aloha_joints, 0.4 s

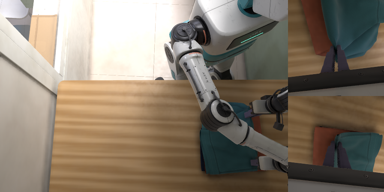R joints 101 12 -111 55 -73 87 63, 584 -141 105, -4 -9 -99, -40 -91 10, 9. L joints 98 9 -97 94 -79 76 60, 400 -60 105, -3 -14 -99, -40 -91 14, 8. Torso joints 303. Base. Camera 381 -561 1193, -23 11 -97, 43 90 0
[1.717, 0.155, -1.694, 1.635, -1.386, 1.330, 1.047, 0.07, 1.767, 0.218, -1.940, 0.962, -1.270, 1.514, 1.096, 0.07, 0.303, 0.000, 0.000, 0.000]

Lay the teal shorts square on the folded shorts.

[1.692, 0.175, -1.770, 1.650, -1.461, 1.324, 1.043, 0.06, 1.681, 0.117, -1.937, 0.823, -1.284, 1.459, 1.072, 0.06, 0.304, 0.000, 0.000, 0.000]
